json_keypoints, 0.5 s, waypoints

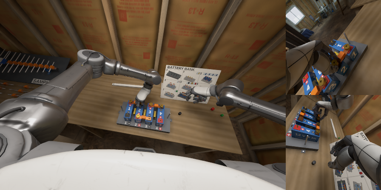R 506 -301 193, 1 0 -100, 55 83 1, 29, tips 15 28 134, 26 73 135, 7 73 135, -11 44 71. L 495 55 127, 0 0 -100, 87 -50 0, 20, tips 15 -32 134, 27 -67 135, 6 -68 135, -11 -47 60. Base. Head 5 55. Camera 128 4 761, 57 5 -82, 9 -100 0
{"right": {"points": [504.7, -301.3, 313.0, 492.1, -321.1, 192.9, 519.0, -280.6, 193.2], "thumb": [14.9, 28.3, 134.4], "index": [25.7, 73.1, 135.2], "middle": [6.6, 73.0, 135.2], "ring": [-10.9, 43.6, 71.2]}, "left": {"points": [495.5, 55.2, 247.0, 512.5, 45.5, 127.0, 478.2, 65.4, 127.0], "thumb": [15.5, -31.6, 133.9], "index": [26.7, -67.2, 135.0], "middle": [5.6, -67.7, 135.1], "ring": [-10.7, -47.2, 59.9]}, "base": [0.0, 0.0, 0.000], "head": [0.093, 0.961]}

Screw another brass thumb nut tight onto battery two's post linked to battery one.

{"right": {"points": [504.4, -301.1, 313.2, 491.9, -321.0, 193.1, 518.7, -280.6, 193.4], "thumb": [15.1, 28.3, 134.4], "index": [26.0, 73.4, 135.7], "middle": [6.4, 73.6, 135.2], "ring": [-11.0, 43.6, 70.4]}, "left": {"points": [495.6, 55.3, 259.5, 517.9, 46.7, 139.4, 472.4, 65.0, 139.6], "thumb": [14.9, -29.1, 133.8], "index": [25.9, -73.2, 135.0], "middle": [6.8, -73.3, 135.1], "ring": [-10.6, -43.7, 69.8]}, "base": [0.0, -0.1, 0.000], "head": [0.095, 0.961]}
